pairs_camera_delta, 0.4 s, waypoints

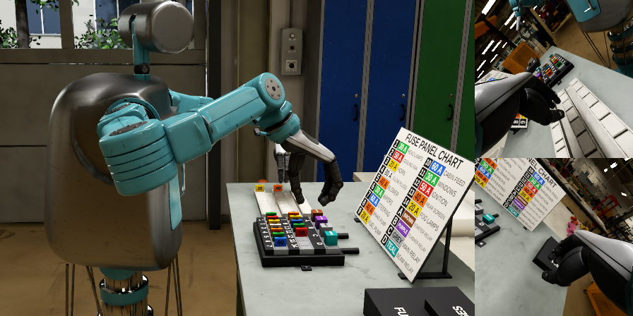R 142 75 1014, -1 97 24, 100 -1 7, 27, tips 15 26 124, 21 68 126, 4 68 125. L 142 64 1693, 1 100 7, -6 -7 100, 14, tips 15 -32 124, 21 -62 126, 4 -61 125. Base. Camera 559, 1 -97 -24

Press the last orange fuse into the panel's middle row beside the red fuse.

R: position x=+0 y=+0 z=+0 thumb thumb_x=+0 thumb_y=+0 thumb_z=+0 index index_x=+0 index_y=+0 index_z=+0 middle middle_x=+0 middle_y=+0 middle_z=+0 | L: position x=-5 y=+3 z=+91 rotation rx=-0.1 ry=+0.0 rz=+0.0 thumb thumb_x=+0 thumb_y=+0 thumb_z=-1 index index_x=+0 index_y=+0 index_z=+0 middle middle_x=+0 middle_y=+0 middle_z=+0 | base forward=+0 left=+0 turn_left=+0.0
